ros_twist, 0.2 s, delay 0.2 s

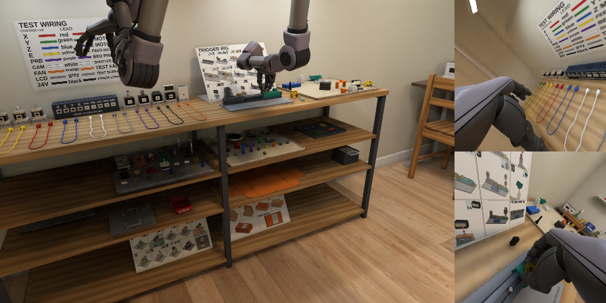R 439 -429 909, 1 0 -100, 13 -99 0, 16, tips 14 31 124, 22 59 124, 5 64 125, -12 42 56, -28 39 51. L 473 334 1141, 12 23 -97, -62 -74 -25, 96, tips 15 12 123, 26 -105 124, 5 -106 125, -16 -106 122, -40 -102 103. Base. Camera -711 622 1236, 75 -53 -39, -59 -81 -5

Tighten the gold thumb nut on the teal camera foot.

right_twist: {linear: {x: -0.001, y: 0.002, z: 0.003}, angular: {x: 0.00, y: 0.00, z: -0.12}}
right_gripper: {position: 0.000}
right_thumb: {thumb_x: -0.003, thumb_y: 0.009, thumb_z: -0.004}
right_index: {index_x: -0.001, index_y: -0.012, index_z: -0.001}
right_middle: {middle_x: 0.000, middle_y: -0.018, middle_z: -0.008}
right_ring: {ring_x: 0.000, ring_y: 0.000, ring_z: 0.000}
right_little: {little_x: 0.000, little_y: 0.000, little_z: 0.000}
left_twist: {linear: {x: 0.000, y: 0.000, z: 0.000}, angular: {x: 0.00, y: 0.00, z: 0.00}}
left_gripper: {position: 0.096}
left_thumb: {thumb_x: 0.000, thumb_y: 0.000, thumb_z: 0.000}
left_index: {index_x: 0.000, index_y: 0.000, index_z: 0.000}
left_middle: {middle_x: 0.000, middle_y: 0.000, middle_z: 0.000}
left_ring: {ring_x: 0.000, ring_y: 0.000, ring_z: 0.000}
left_little: {little_x: 0.000, little_y: 0.000, little_z: 0.000}
cmd_vel: {linear: {x: 0.000, y: 0.000}, angular: {z: 0.00}}
